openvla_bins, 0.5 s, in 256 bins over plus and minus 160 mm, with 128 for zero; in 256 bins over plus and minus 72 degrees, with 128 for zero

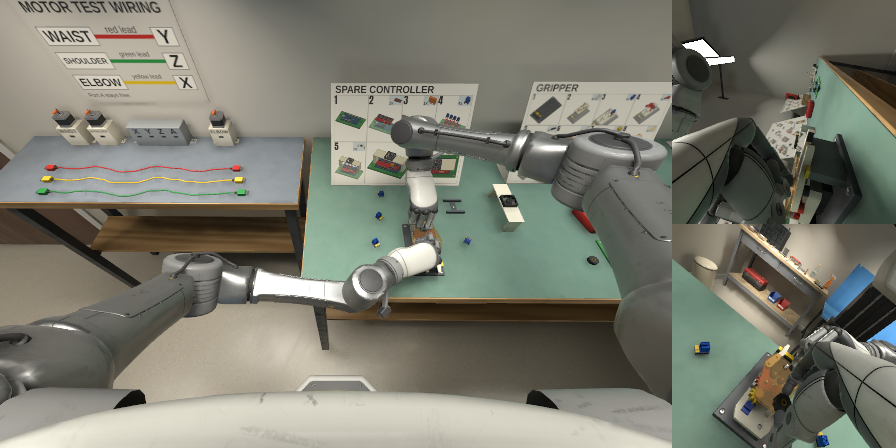R 225 -7 754, 0 61 79, 8 79 -61, 10, tips 17 32 122, 18 70 124, 7 47 80, -11 43 71. L 224 58 707, 32 -27 91, -88 27 39, 0, tips 22 -48 87, 18 -52 135, 7 -47 80, -11 -43 71. Base. Head 0 55. Camera 1531, 0 -57 -82

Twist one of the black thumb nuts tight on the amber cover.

128 128 130 129 171 188 0 128 132 126 128 124 126 128 128 125 128 128 125 128 128 128 128 128 128 0 128 128 128 128 128 128 128 128 128 128 128 128 128 128 128 128 128
